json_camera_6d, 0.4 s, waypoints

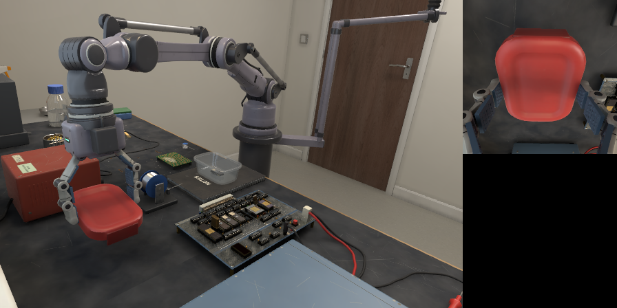R -207 86 542, 2 96 29, 73 -21 65, 89. Camera 1237, 6 -93 -37
{"arm": {"position": [-0.207, 0.086, 0.542], "rotation": [-0.684, -0.196, 0.703, 0.729, -0.209, 0.652], "gripper": 0.089}}

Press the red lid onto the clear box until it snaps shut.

{"arm": {"position": [-0.166, 0.033, 0.587], "rotation": [-0.684, -0.234, 0.691, 0.729, -0.211, 0.651], "gripper": 0.079}}
